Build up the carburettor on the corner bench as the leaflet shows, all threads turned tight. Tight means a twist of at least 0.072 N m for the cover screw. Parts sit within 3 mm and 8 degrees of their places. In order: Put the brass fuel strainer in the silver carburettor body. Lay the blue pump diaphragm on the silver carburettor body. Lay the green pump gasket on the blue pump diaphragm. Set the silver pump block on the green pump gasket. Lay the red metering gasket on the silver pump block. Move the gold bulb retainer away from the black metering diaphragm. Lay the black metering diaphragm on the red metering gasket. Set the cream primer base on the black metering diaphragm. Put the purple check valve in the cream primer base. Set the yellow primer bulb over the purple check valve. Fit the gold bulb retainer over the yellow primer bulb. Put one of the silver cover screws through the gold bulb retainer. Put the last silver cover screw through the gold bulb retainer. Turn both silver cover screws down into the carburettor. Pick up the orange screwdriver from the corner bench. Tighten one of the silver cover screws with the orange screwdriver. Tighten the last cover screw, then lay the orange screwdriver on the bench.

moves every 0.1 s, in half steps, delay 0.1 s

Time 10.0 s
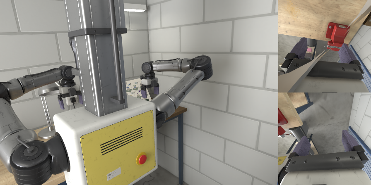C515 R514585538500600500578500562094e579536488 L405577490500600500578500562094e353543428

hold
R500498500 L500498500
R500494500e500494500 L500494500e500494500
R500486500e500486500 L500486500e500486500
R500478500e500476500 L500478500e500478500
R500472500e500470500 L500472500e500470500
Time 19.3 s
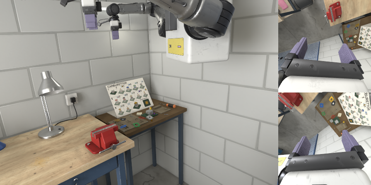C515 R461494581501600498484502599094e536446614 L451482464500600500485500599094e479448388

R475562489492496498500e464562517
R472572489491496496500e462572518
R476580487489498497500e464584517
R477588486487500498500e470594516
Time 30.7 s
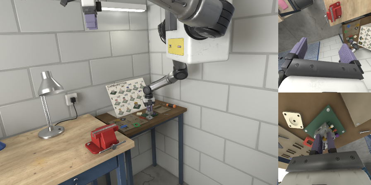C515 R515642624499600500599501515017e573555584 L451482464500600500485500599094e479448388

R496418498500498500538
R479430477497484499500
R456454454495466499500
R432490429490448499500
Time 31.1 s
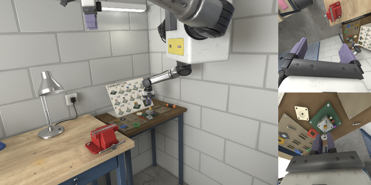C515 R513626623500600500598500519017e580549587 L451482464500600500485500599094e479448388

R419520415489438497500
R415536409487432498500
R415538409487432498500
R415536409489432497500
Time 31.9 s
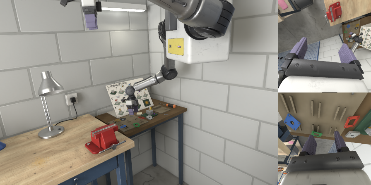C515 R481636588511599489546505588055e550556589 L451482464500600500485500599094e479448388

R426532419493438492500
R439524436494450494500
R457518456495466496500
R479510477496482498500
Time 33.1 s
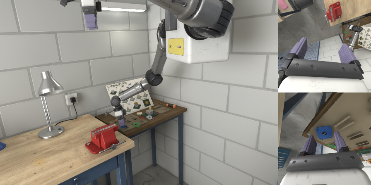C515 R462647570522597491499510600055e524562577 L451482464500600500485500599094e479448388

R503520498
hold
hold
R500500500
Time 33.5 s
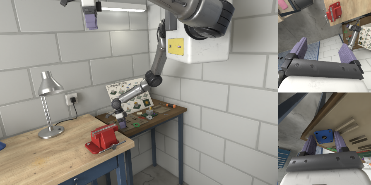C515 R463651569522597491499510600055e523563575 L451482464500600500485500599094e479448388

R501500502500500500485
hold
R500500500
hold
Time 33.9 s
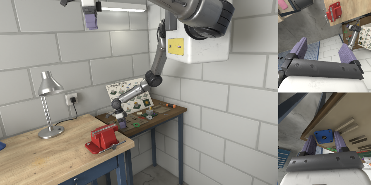C515 R463651570521597491499510600055e523563575 L451482464500600500485500599094e479448388

hold
hold
hold
R500500500500500500493
R500500500500500500504
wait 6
R504476502500498500500
R512456512500496500500
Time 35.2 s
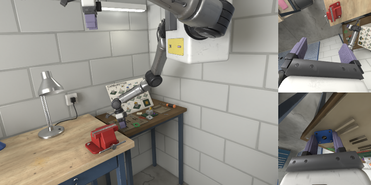C515 R463651570521597491499510600045e523563575 L451482464500600500485500599094e479448388

R536454541500488504500
R562470568500478507500
R582478586499472510500
R584480590500470512500
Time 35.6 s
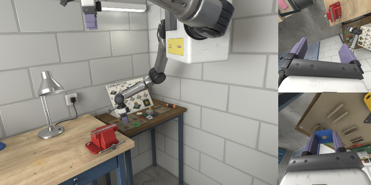C515 R470643577519598493490509599045e533559585 L451482464500600500485500599094e479448388

R584480590502470511500
R583482588502470511500
R583482588502470511500
R583480588502470511500
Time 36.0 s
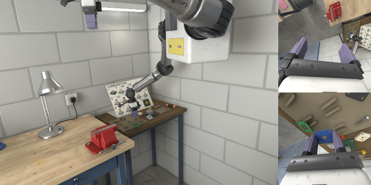C515 R487639595513599497469507595045e549547599 L451482464500600500485500599094e479448388

R583480588502472511500
R582480586502472511500
R582482586501472509500e551436528
R575484579501474509500
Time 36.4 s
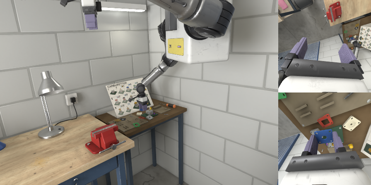C515 R504635613505600500450503586045e560532608 L451482464500600500485500599094e479448388

R552502555501482506500
R527518530500490504500
R510520508
R503510501500498500500
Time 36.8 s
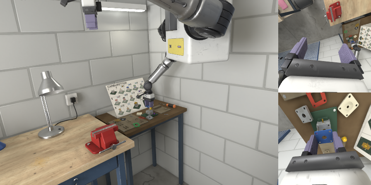C515 R515634624501600500438500579045e566526610 L451482464500600500485500599094e479448388

hold
hold
R500500500
R500502500497502499500
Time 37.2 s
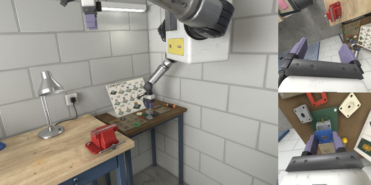C515 R515636625500600500437500578045e566527610 L451482464500600500485500599094e479448388

R500506500495502499500
R502510499
R502512499
R502512499
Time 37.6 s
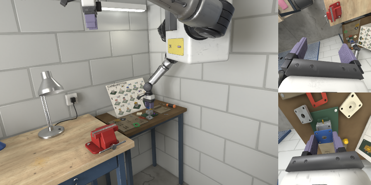C515 R516637625501600498438502578045e565529609 L451482464500600500485500599094e479448388

R500512500
R500510500
R500512500
R500512500
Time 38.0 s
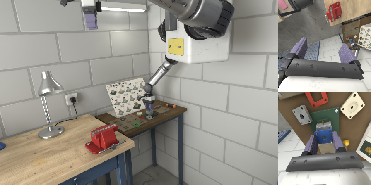C515 R516639625501600498438502578045e565531608 L451482464500600500485500599094e479448388

R500512500
R500510500
R500510500
R500512500
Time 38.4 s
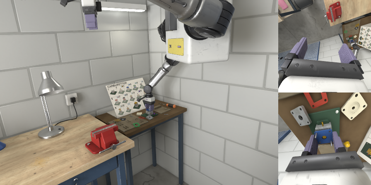C515 R516642625501600498438502578045e564533607 L451482464500600500485500599094e479448388

R500510500500500500510
R500506500500500500507
R500502500
hold
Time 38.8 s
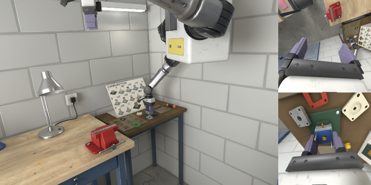C515 R516644625501600498438502578045e564534606 L451482464500600500485500599094e479448388

hold
hold
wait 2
R500472500
R500444500
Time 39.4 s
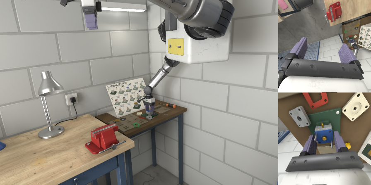C515 R516644625501600498438502578052e564535606 L451482464500600500485500599094e479448388

R499420503
R495416496498506501503
R484432473498526504500
R471462447496550509500
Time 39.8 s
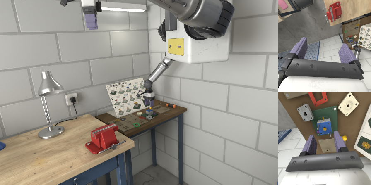C515 R516632625501600498438502579052e567522612 L451482464500600500485500599094e479448388

R457502416495578515500
R446532402494596517500e543600432
R439546394495602519500e540630404
R439548394495604519500e532638378
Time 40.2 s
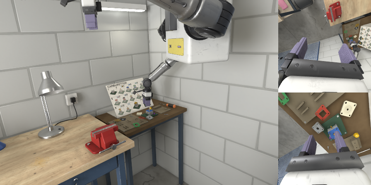C515 R509626613492600497474501597055e574529606 L451482464500600500485500599094e479448388

R441546398501604521500e519640353
R442546399506604518500
R446546402509600515500
R450540413509590515500
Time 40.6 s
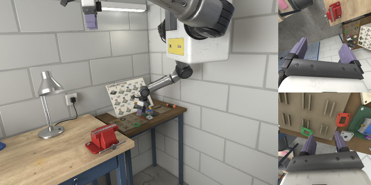C515 R495637589479597509553504585055e578557578 L451482464500600500485500599094e479448388

R464530433509570511500
R478522455507548508500
R489510481505524504500
R497504495501508502500
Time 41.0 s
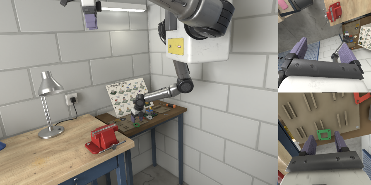C515 R487644575480595525587506548055e572572549 L451482463500600500485500599094e479448388

hold
hold
R497510511498498501500
R493520520497498502500
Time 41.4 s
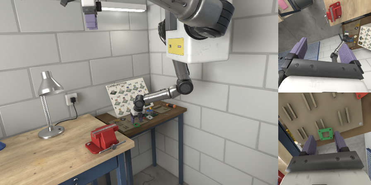C515 R487644574480594526589506545055e571572546 L451482464500600500485500599094e479448388

R492522521
R493520511
R495520508
R497518507
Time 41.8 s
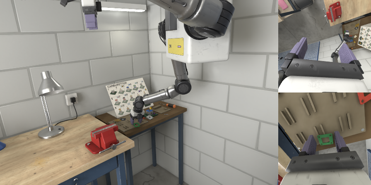C515 R485648577479595525589508546055e568573549 L451482464500600500485500599094e479448388

R498512504
hold
R499502498500500500485
hold
hold
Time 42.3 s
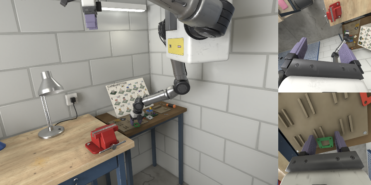C515 R485651578479595525589507546055e567573549 L451482464500600500485500599094e479448388

hold
hold
hold
hold
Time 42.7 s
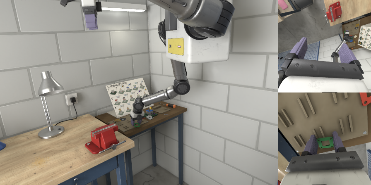C515 R485651578479595525589507546046e567573549 L451482464500600500485500599094e479448388

R500502500498500501492
hold
R500502500
hold
R500498500
R503476505
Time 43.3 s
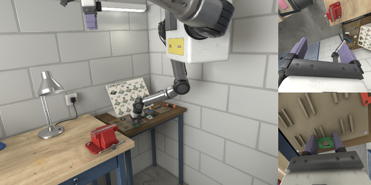C515 R485651578479595524589508546046e567573549 L451482464500600500485500599094e479448388

R511454519499498498500
R530452554493492492500
R549464590488488488500
R559470614486486485500
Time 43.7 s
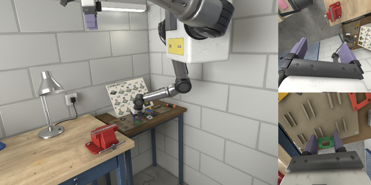C515 R487644582480596522588507547046e571571554 L451482463500600500485500599094e479448388

R563472616485486483500
R562472615485486483500
R561472613485488483500
R562472612486488485500
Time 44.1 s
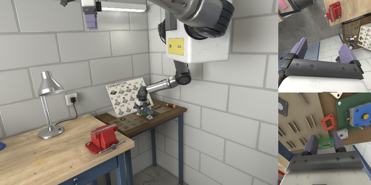C515 R498639602488599512584503554046e575561574 L451482464500600500485500599094e479448388

R557476603487488487500
R542496575489490490500
R523514542493494492500
R508518514
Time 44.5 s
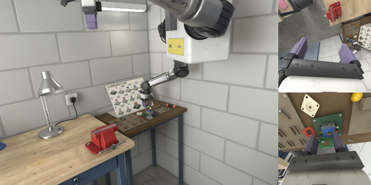C515 R511634626498600501579501562046e574551587 L451482464500600500485500599094e479448388

R502508503
hold
hold
hold
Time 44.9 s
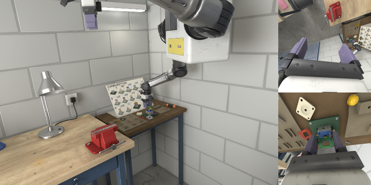C515 R512636628500600500578500563046e572551588 L451482464500600500485500599094e479448388

R500504500
R497510499
R499512498
R499512498
R500512500
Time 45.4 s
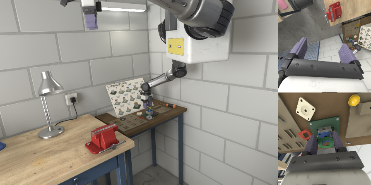C515 R512637628500600500578500563046e571552588 L451482464500600500485500599094e479448388

R500514500
R500512500
R500512500
R500512500
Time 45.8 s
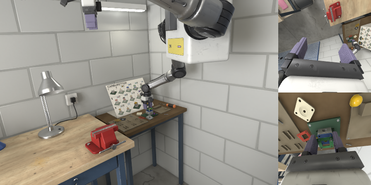C515 R512640628500600500578500563046e570553587 L451482464500600500485500599094e479448388

R500512500
R499512498
R500510500498500501510
R500506500498500501506
